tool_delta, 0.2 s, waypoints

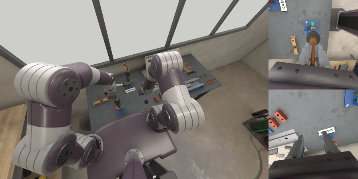R 74 707 374, -7 96 29, -98 0 -22, 51. L -142 608 286, 0 100 -1, 14 -1 -99, 22. Base. Camera 1725, 0 86 50, 100 0 0

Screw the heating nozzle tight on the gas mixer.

R500500500 L503495501500500602490 B500500500
